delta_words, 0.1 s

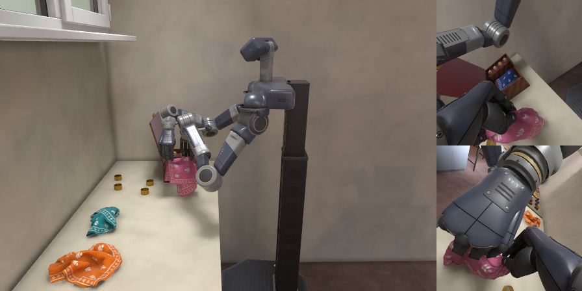R -232 540 1554, 0 100 -1, 2 -1 -100, 0, tips 17 36 123, 21 48 125, 4 44 124, -13 47 122, -28 49 110. L -131 539 1572, 0 100 1, 3 1 -100, 0, tips 15 -33 123, 21 -46 124, 5 -45 125, -13 -47 122, -28 -50 109. Base. Camera 1542, 0 29 96, 100 0 0

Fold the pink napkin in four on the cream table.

R right 0t503535481i497477488m501492495r500500500l500501500 L right 0 open 1t505466483i497520489m500509495r500500500l500500500 B500500500
